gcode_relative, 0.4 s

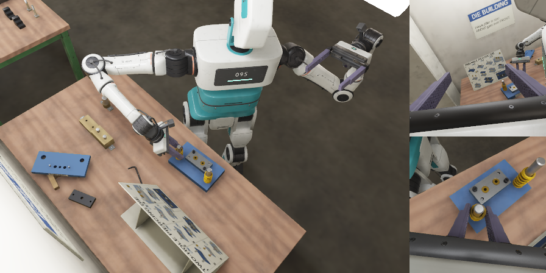R 286 -253 76, 3 53 -85, 100 -7 -1, 34. L 282 251 491, 51 -85 -15, -85 -47 -22, 128. Base. Camera 964 -344 1283, -52 15 -84, 16 98 7

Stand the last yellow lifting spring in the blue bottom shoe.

T1 G91 G1 X0.1 Y-0.2 Z-7.6 A0.0 B0.0 C0.0 S24.4
